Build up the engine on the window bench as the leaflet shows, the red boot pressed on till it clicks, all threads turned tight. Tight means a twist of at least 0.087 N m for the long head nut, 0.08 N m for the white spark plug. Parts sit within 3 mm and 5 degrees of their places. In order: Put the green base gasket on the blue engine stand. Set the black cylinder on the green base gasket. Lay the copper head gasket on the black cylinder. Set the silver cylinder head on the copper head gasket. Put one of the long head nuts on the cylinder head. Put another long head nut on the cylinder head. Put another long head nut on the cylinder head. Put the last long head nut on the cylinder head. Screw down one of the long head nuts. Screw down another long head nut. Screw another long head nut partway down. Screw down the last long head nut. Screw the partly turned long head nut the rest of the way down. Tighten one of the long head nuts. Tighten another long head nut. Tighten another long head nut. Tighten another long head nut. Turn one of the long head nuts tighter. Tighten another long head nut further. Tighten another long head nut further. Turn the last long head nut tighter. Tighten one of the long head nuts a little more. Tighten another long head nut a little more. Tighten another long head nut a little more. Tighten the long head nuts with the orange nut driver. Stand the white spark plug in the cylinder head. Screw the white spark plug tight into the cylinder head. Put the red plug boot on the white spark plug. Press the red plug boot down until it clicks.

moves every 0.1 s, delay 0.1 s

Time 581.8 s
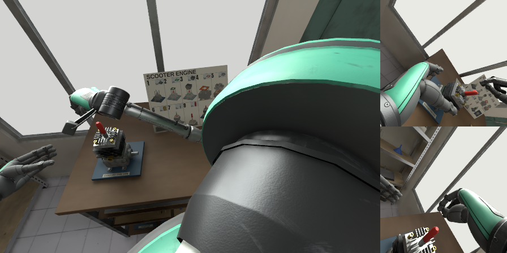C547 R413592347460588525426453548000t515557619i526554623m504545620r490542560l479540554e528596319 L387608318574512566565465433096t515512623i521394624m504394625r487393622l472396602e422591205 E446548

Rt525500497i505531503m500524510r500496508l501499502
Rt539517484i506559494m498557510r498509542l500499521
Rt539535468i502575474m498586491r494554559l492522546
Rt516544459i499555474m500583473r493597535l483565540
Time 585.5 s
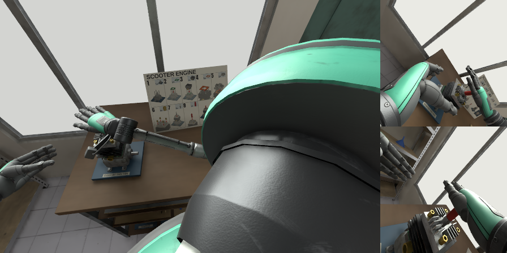C547 R412617347461589526426454548029t555604574i527643597m504653602r483645597l460622586e532600311 L386608318574512566565465433096t515512623i521394624m504394625r487393622l472396602e421591205 E446548

hold
hold
hold
R501501500
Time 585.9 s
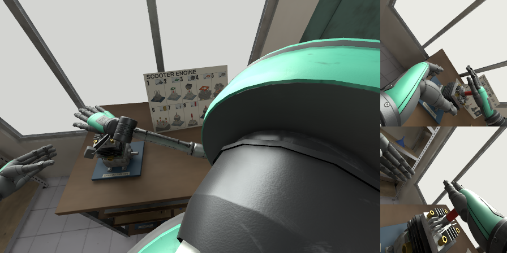C547 R412617347461589526426453548029t555604574i527643596m504653602r483645597l460622586e532600311 L387608318574512566565465433096t515512623i521394624m504394625r487393622l472396602e422591205 E446548

R501502500
R500503501
R500504501
R500504500
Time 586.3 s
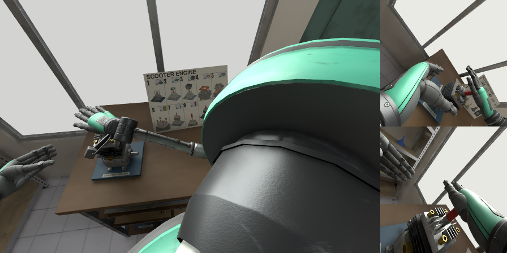C547 R412617347461588526426453548029t555604574i527643596m504653602r483645597l460622586e532600311 L387608318574512566565465433096t515512623i521394624m504394625r487393622l472396602e422591205 E446548

R500505500
R500506500
R500507501
R500508501
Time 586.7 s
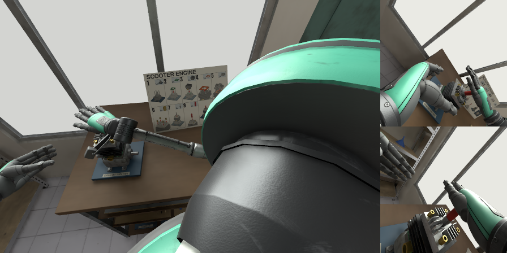C547 R412617347461588526426453548029t555604574i527643596m504653602r483645597l460622586e532600311 L386608318574512566565465433096t515512623i521394624m504394625r487393622l472396602e421591205 E446548

R500509501
R500510500
hold
R500512501500500500500
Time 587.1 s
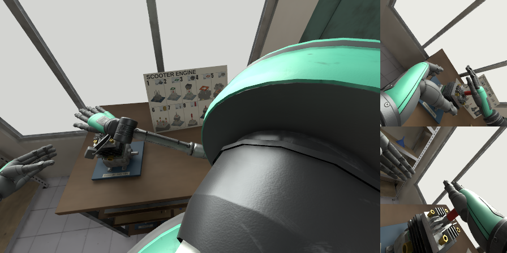C547 R412618347461588526426453548029t555604574i527643596m504653602r483645597l460622586e532600311 L386608318574512566565465433096t515512623i521394624m504394625r487393622l472396602e421591206 E446548

hold
R501513501
R501514501
R500515501
